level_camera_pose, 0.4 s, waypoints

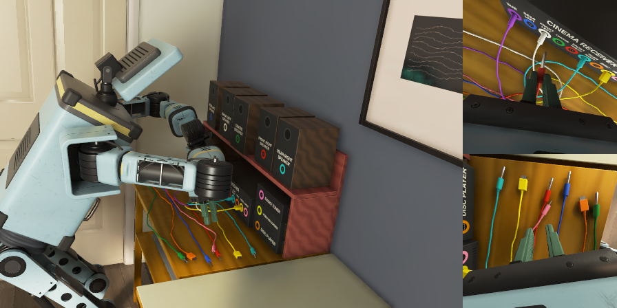R -5 686 1277, 26 93 -26, -72 1 -69, 22. L -46 644 1581, 28 93 24, 65 1 -76, 11. Base. Camera 1537, 3 33 94, 100 -9 0
R499672569526593474428501431022 L488661645528593524565501424011 B500500500

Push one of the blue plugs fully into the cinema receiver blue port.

R498674549517593467411500454022 L498676637533593517544500410000
